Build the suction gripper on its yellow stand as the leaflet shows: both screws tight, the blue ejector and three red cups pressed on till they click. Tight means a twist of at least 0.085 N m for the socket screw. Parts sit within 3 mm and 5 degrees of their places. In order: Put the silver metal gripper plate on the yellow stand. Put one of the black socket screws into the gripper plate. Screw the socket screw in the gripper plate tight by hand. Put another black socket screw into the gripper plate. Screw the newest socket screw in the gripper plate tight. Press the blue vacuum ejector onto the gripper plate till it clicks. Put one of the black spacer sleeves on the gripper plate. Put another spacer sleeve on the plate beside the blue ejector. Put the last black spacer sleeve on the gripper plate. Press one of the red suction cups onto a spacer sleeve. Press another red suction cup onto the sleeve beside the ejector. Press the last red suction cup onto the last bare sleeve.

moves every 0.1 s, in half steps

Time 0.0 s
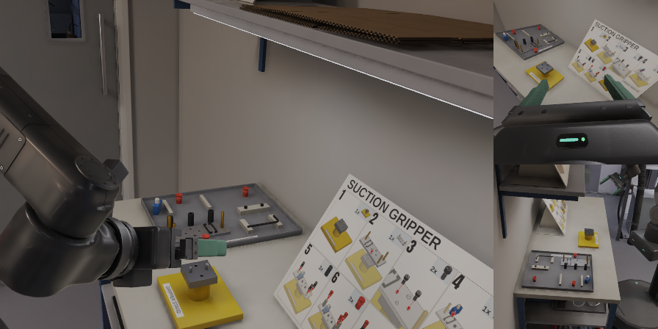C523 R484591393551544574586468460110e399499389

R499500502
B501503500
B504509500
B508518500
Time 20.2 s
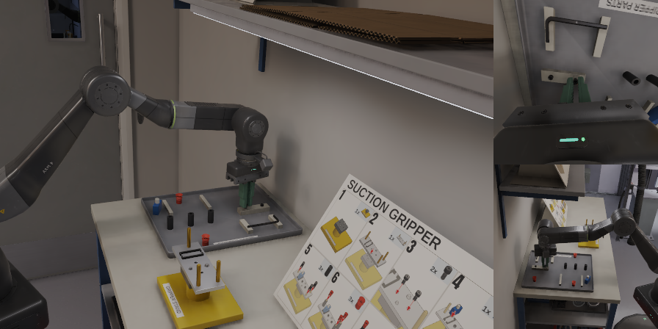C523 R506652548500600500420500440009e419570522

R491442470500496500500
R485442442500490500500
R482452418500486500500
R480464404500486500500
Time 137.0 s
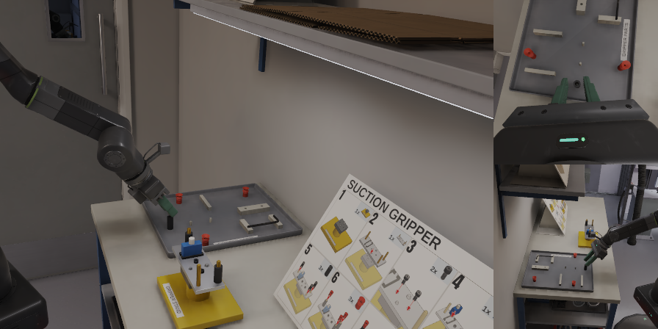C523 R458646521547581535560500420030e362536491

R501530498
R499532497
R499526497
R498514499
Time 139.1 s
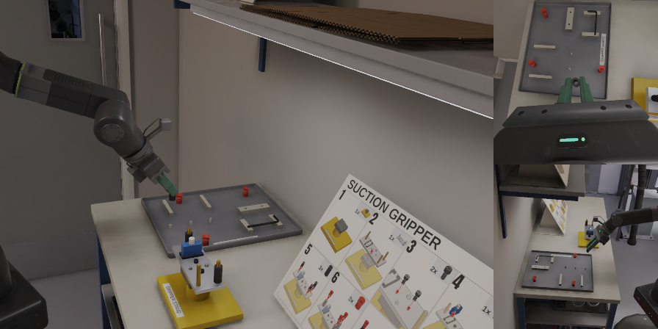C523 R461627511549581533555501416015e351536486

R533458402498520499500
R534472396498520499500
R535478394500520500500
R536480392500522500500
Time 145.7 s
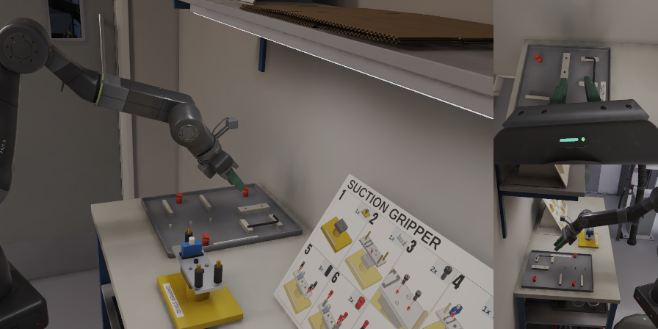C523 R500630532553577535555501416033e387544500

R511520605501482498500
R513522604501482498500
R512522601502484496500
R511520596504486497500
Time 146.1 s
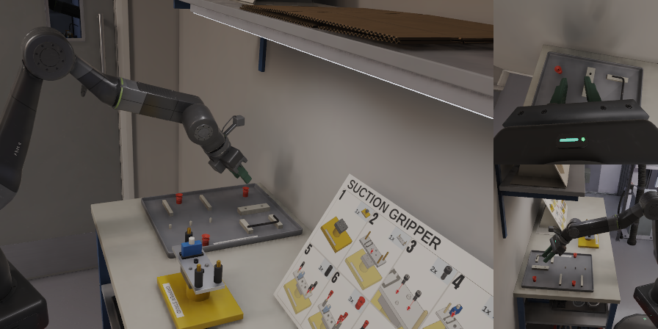C523 R504636558549576543566500425033e395549509

R509518586503486499500
R507520569501488498500
R506524553501492498500
R503530533501496498500
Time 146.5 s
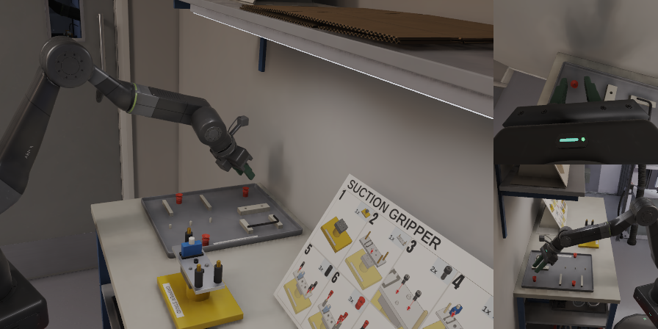C523 R506641572546576547572500430033e401554517

R499534515501498498500
R496522503
R498508499
hold
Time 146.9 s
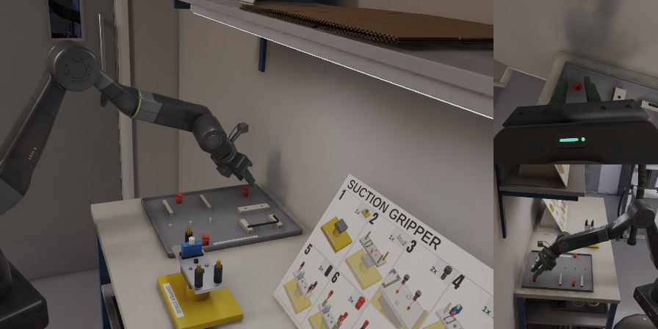C523 R506646576546575548573500432033e403556519

hold
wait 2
R498496499
R497496496
hold
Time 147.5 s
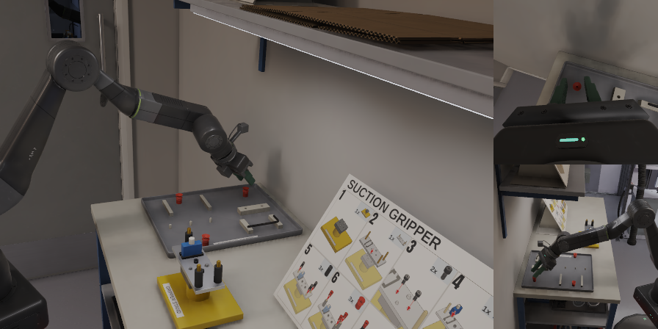C523 R506646575546575548573500431033e403556519

R498498499
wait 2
R496514498
R497528496
R499532497
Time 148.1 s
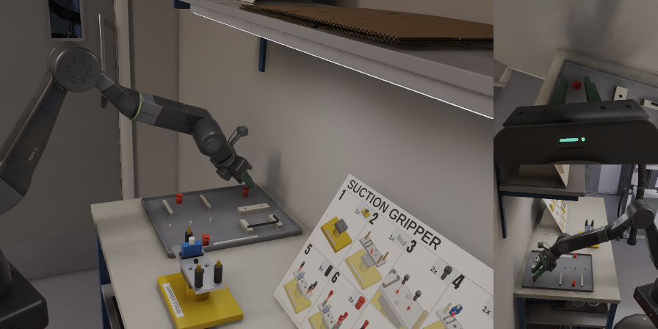C523 R506650575545575548573500432033e404557519

R499526497
R498516499
hold
hold
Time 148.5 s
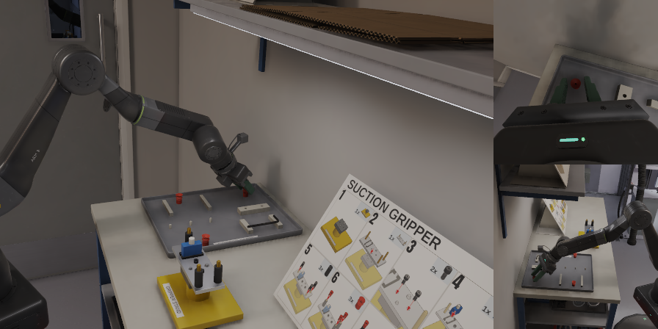C523 R506653575545575548573500431033e406558520

R498496499500498500497
hold
hold
R496498498500500500497
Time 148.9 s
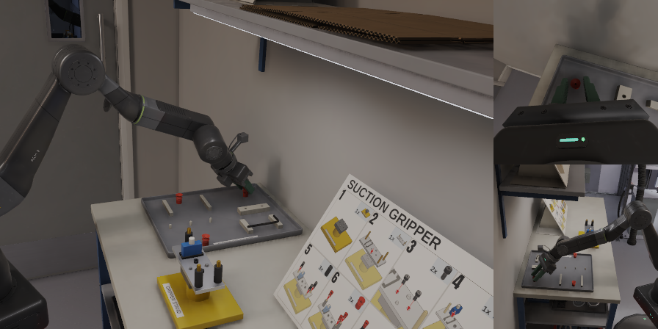C523 R506653575545575548573500432030e406559520

hold
R497498501500500500497
hold
R498498499500500500497
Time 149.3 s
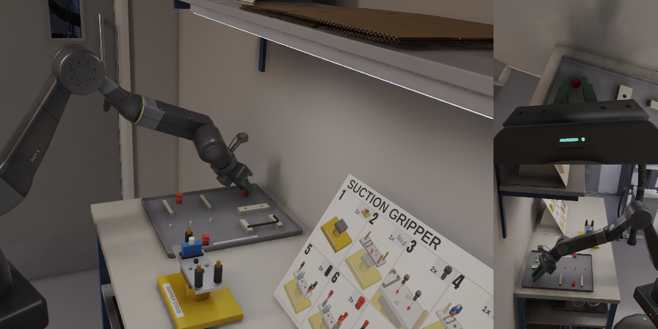C523 R506653575545575548573500432024e406558520

R498498499
R498498499500500500497
hold
R498498499500500500497
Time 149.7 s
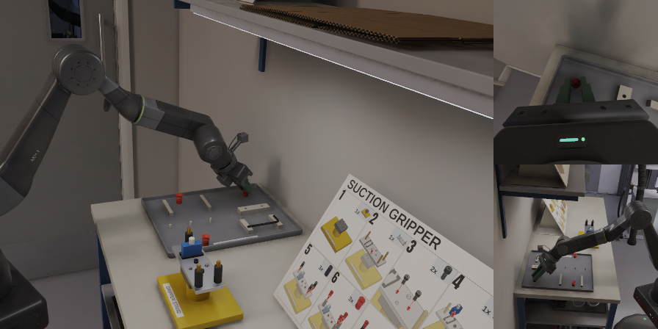C523 R506653575545575548574500432018e406558520

hold
hold
R498498499501500498497
hold
hold
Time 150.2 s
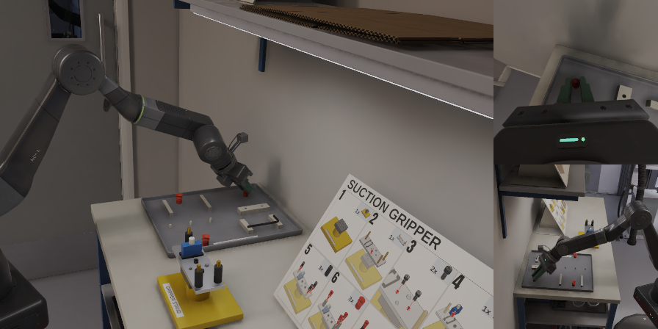C523 R506653575545575549573500432016e406558520

R497476496500502500500
R497456489
R494446459500506500500
R492450424500512500500
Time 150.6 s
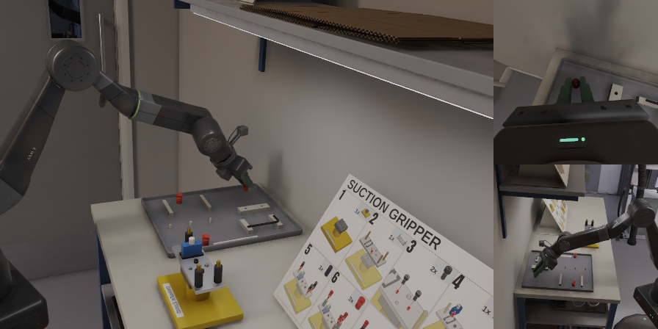C523 R506646571546575547572500430016e402555516

R490456402500516500500
R491462396500516500500
R492466394500516500500
R490468393500518500500
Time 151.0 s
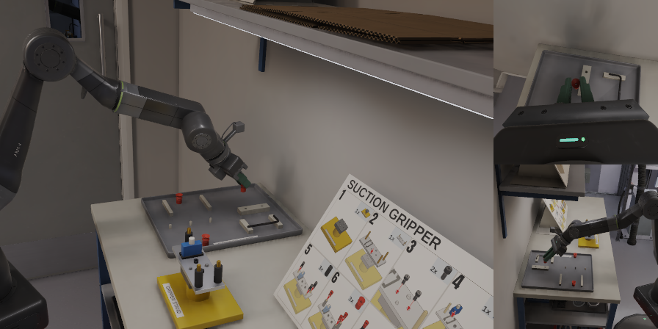C523 R504637549552575542563500422016e394548506

R489468392499518502500
R490468393499518502500
R490470393500518500500
R489472392498518499500
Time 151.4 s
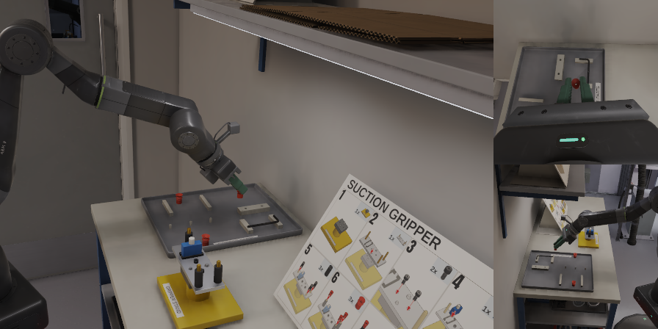C523 R502631525556575535552501415016e387543497

R489472392498516499500
R489474392500516500500
R491474392500518500500
R491474392500518500500
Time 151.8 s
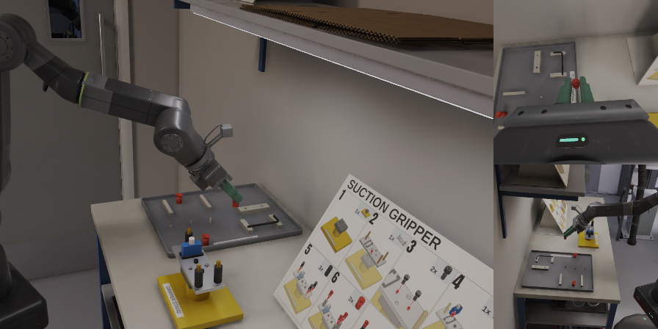C523 R500625502561575527541501409016e380540490

R489476391499518502500
R489476391498518499500
R489478392498518499500
R489480392500518500500
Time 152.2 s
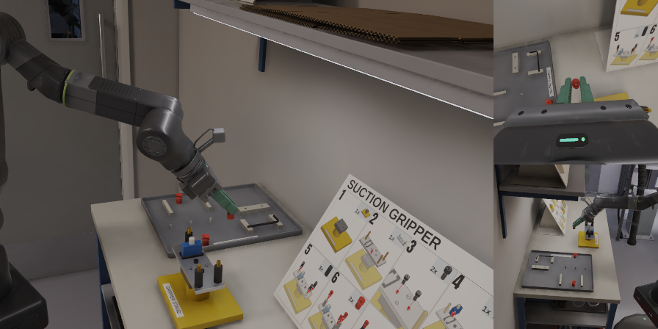C523 R498621481564575520530500405016e377539485

R489480391500518500500
R490480393497518501500
R488482401497516501500
R490486411500514500500
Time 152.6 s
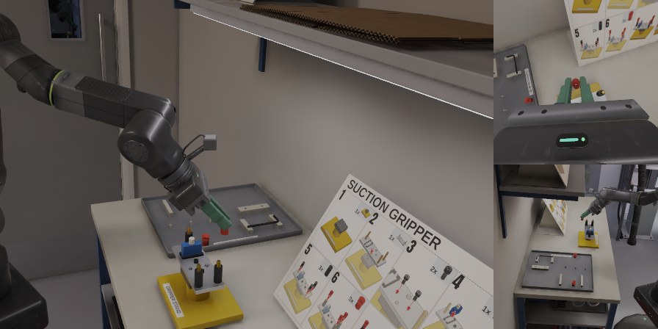C523 R496616455565575511516500401016e376539480

R492494424500514500500
R492504442498510499500
R495518466498506499500
R498530483
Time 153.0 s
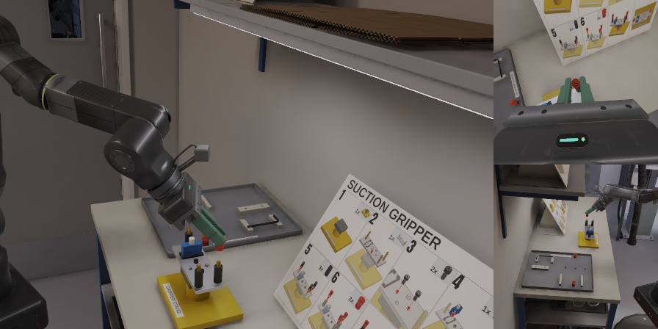C523 R494617441566575506508500400016e377540477

R498524495
hold
hold
hold
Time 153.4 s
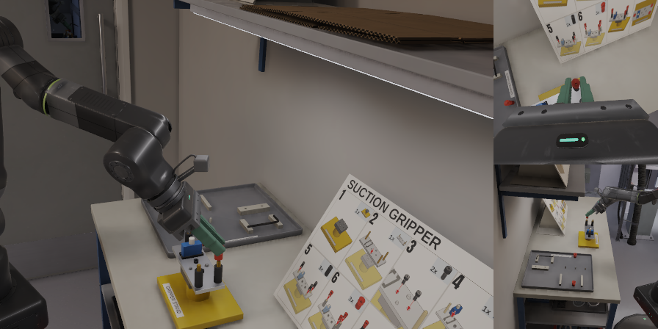C523 R494621440566575505508500400016e379540476

hold
hold
R498498504
R500500504
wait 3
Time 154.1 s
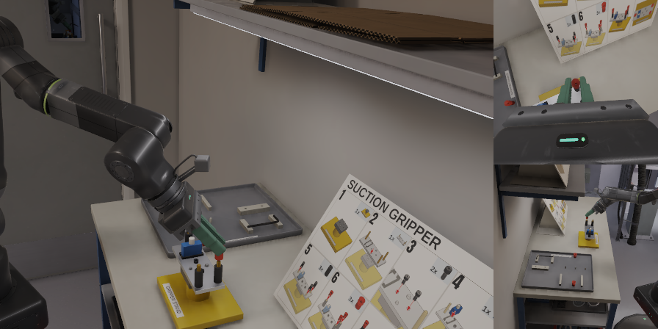C523 R494621441566575505508500400016e379540476

R499502502
R499504502
R499506502
R497504501
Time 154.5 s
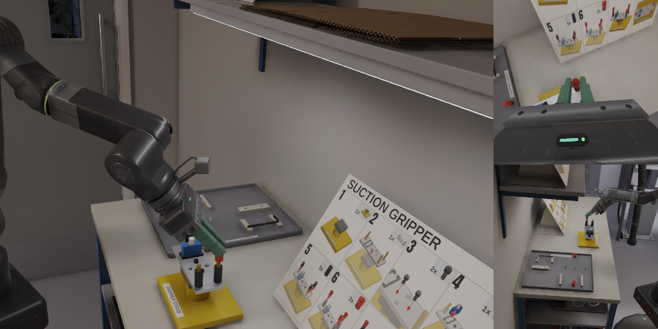C523 R495622441566575506508500400016e379540476

R497504501
hold
R499502502
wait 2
R499504502500502500496
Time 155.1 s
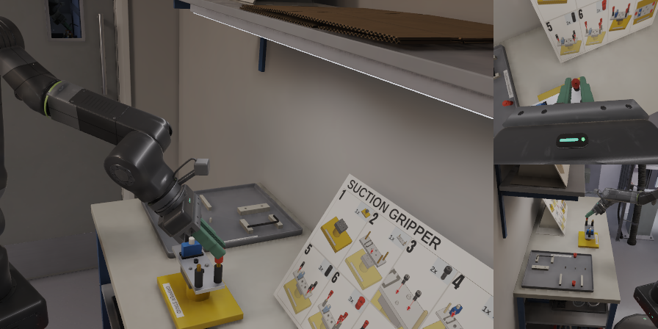C523 R494622441566575505508500400016e379540476

R499506502
R499508502
R499510502
R497512501
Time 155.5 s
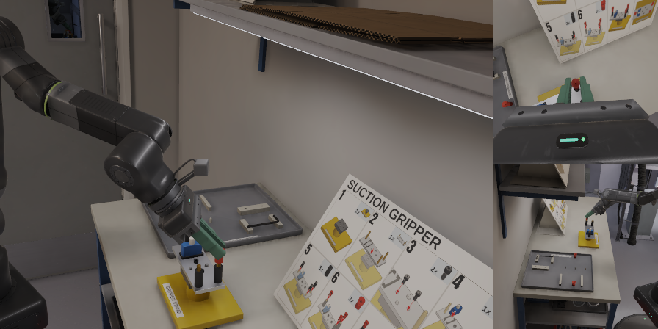C523 R495623441567574505507500400016e379540476

R497514501
hold
R499502502
hold
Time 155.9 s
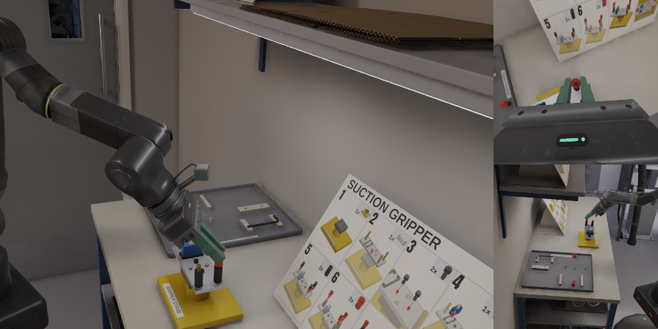C523 R494625441566575505507500400017e380541476

R499498502500500500505
R499498502
R499498502500500500505
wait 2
R499504502500498500490
R499508502
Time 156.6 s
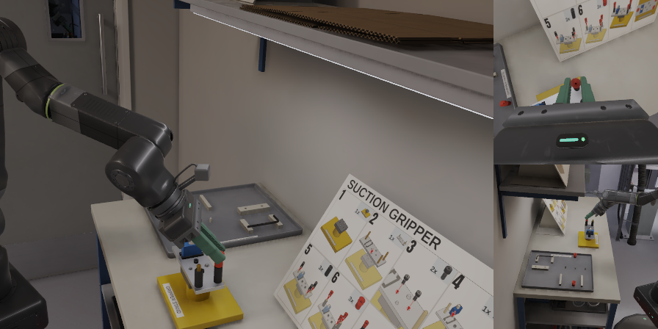C523 R495625441566575505508500400018e380541476

R502512501
R502516501501502503500
hold
R501516503
hold
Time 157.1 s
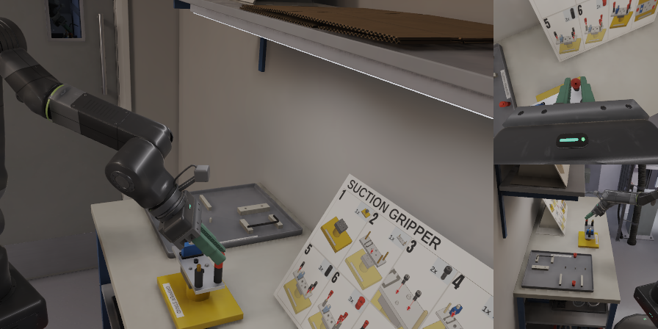C523 R495625441566575505507500400018e381541476

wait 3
R501518503
hold
R501520503
hold
hold
R499514502
R499506502501498503500
R496500503
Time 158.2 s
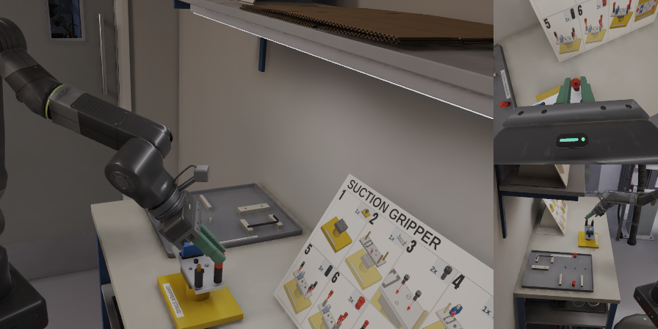C523 R495625441567574505508500400018e381541476

R496494503500500500500
hold
hold
R497494501500500500510
R497494501500500500508
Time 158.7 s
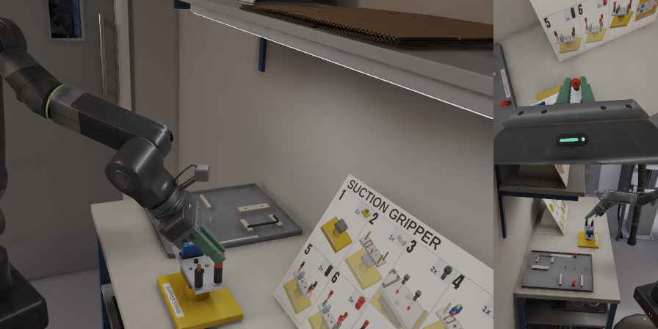C523 R494625441566575505508500400018e380541476

hold
hold
hold
hold
R499500502
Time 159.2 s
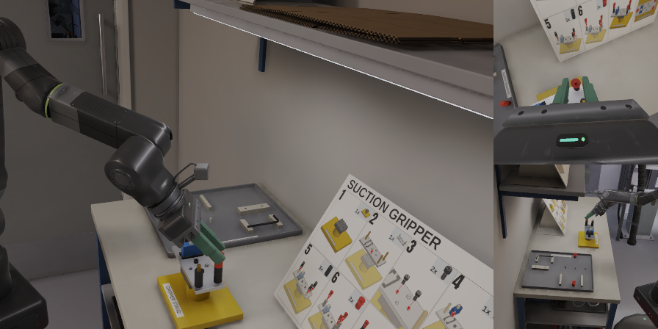C523 R494625441566575505508500400026e380541476

hold
hold
R496478503
R495458509500498500507
R486458540500492500500
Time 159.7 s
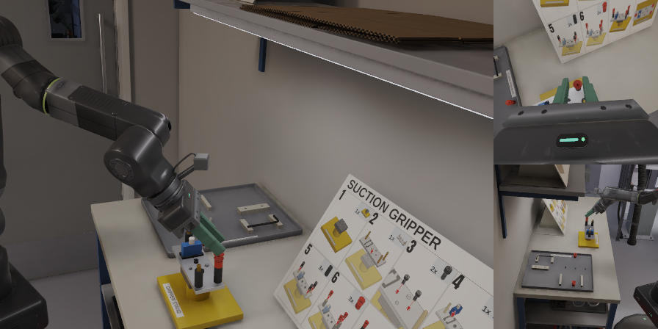C523 R494619442566575506509500400026e378540477

R478474577500484500500
R470492597499478502500
R468506605499476502500
R467514607499476502500
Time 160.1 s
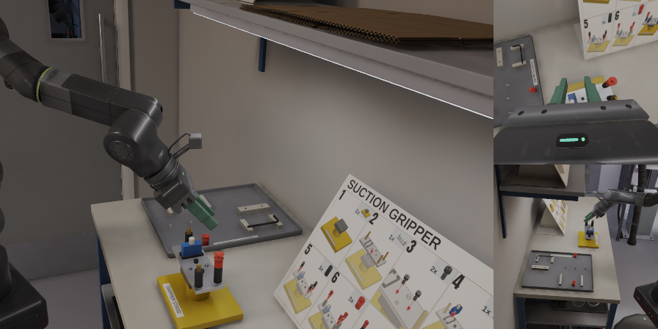C523 R488618464564576516525499403033e370538482

R467516607499476502500
R467516607499476502500
R467516607499476502500
R465518606499476502500
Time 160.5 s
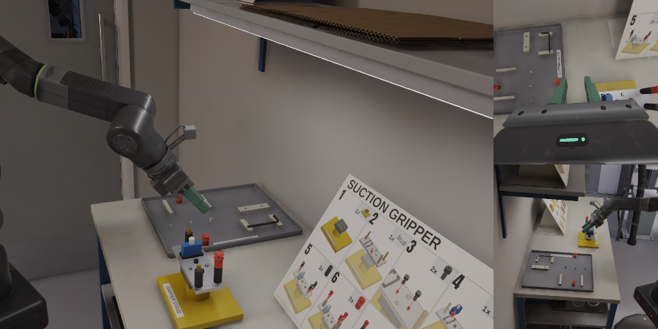C523 R482622484560576524540499408033e364537485

R465520606501476503500
R467520607501476503500
R468520605499476502500
R466522604499476502500
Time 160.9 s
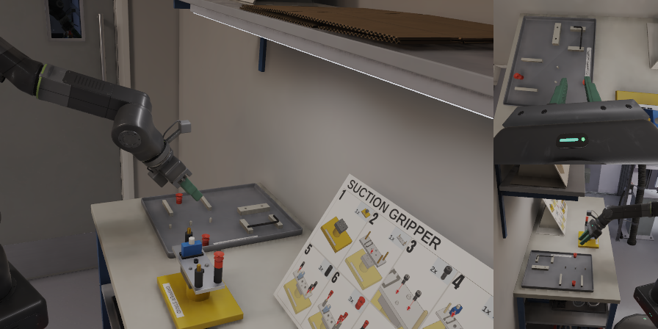C523 R474627510552578535557499418033e361536488

R466524604501476503500
R466526604501476503500
R466526604499476502500
R467526602499476502500
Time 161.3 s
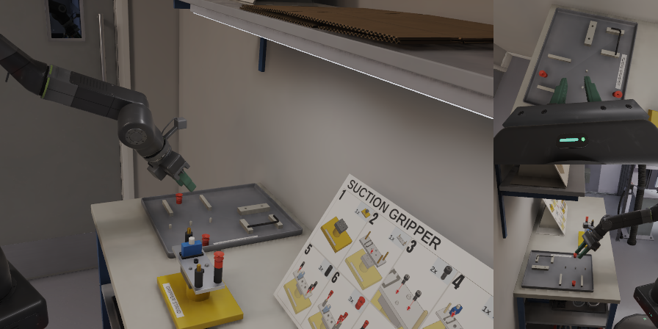C523 R467633533544579543571499429033e363537491

R466526600501476503500
R469526594501478503500
R472526584500480500500
R477526569500484500500
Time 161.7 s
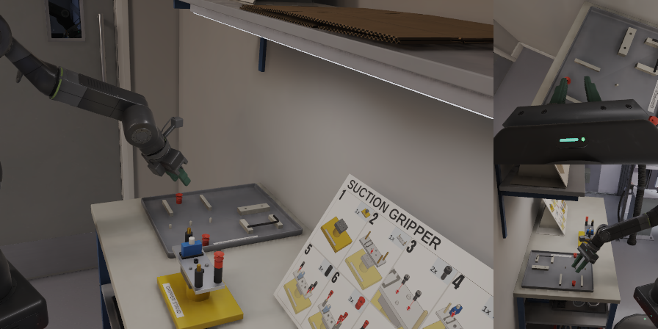C523 R461639552536580549581499441033e367538497

R481528553501488503500
R489534535502492501500
R494536515
R498524504500498500500
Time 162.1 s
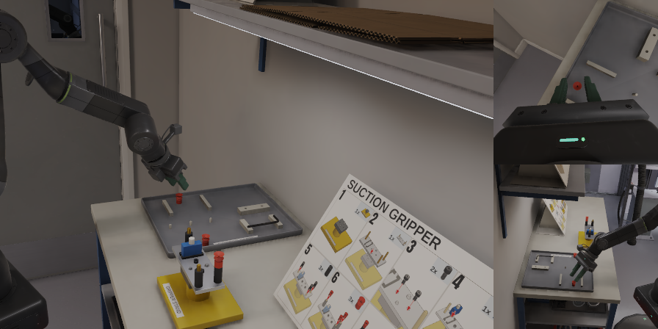C523 R459646559533580551584500445033e372539501

hold
R498500499
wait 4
R499500497
hold
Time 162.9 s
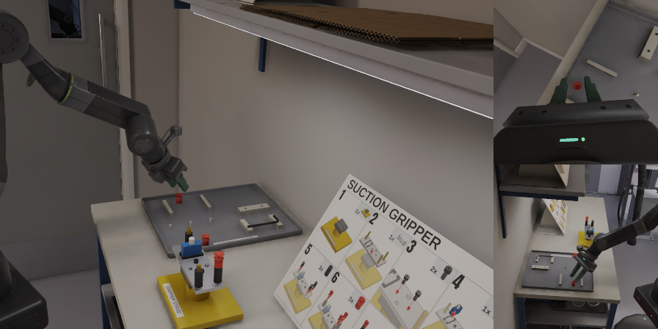C523 R459647558533580551584500445033e373540502

hold
R498498499
hold
R498506499
R499522497
R499532497
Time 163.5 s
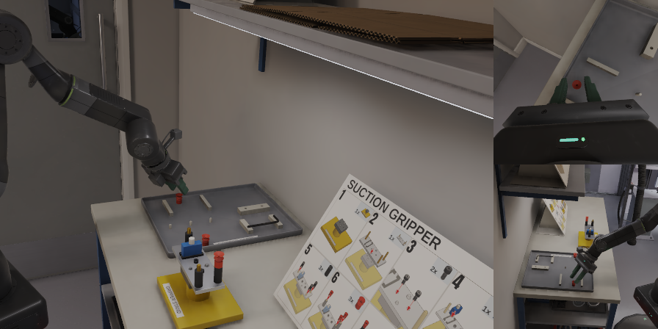C523 R459650558533580551584500445033e374540502

R501530498
R498520499
R498508499
hold
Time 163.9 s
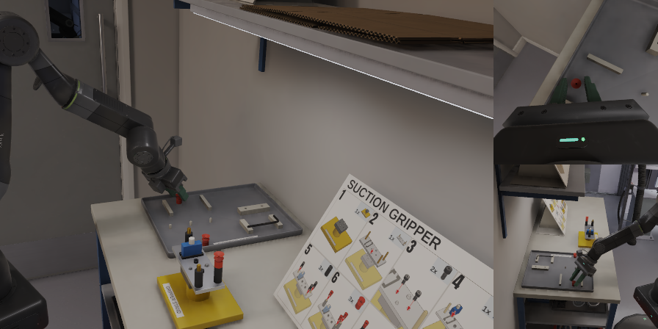C523 R459654558533580551584500445033e377541504

hold
R498498499500500500497
hold
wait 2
R500498500500500500497
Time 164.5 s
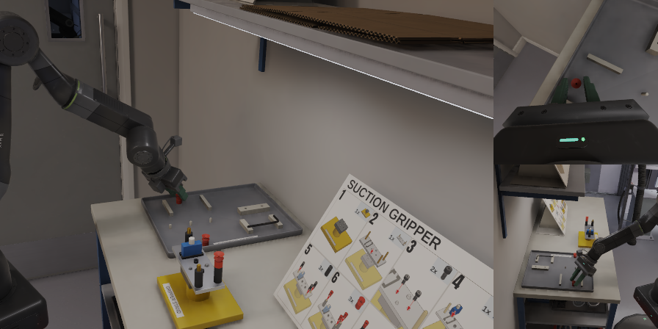C523 R459654558533580551584500445030e377541504

hold
R498500499500500500497
hold
R498498499500500500497
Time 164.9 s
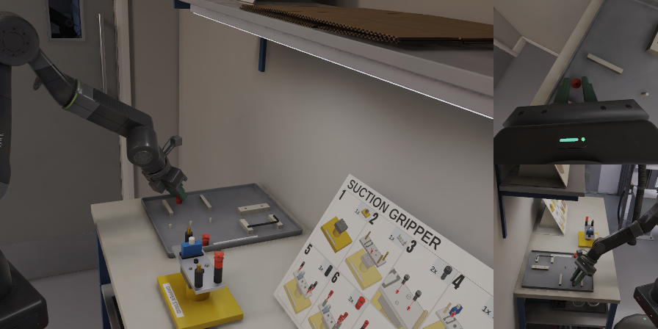C523 R459654558533580550584500445024e377541504

hold
R500498500500500500497
hold
R498500499500500500497
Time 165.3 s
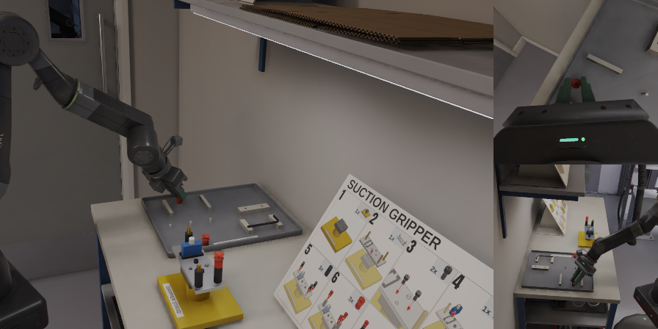C523 R459653558533580550584500445019e377541504

hold
hold
R498498499500500500497
hold
hold
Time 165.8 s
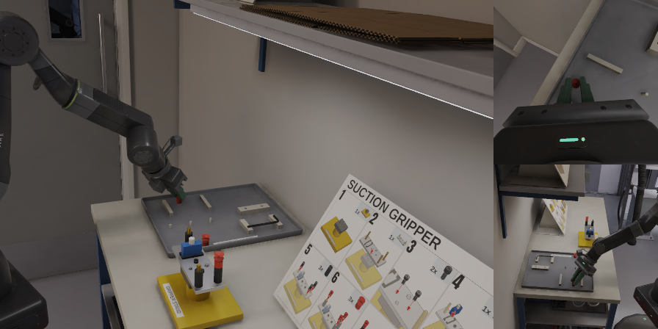C523 R459653558533580550584500445016e377541504

R499480497
R502458492501502498500
R507446465501506498500
R511444436500512500500
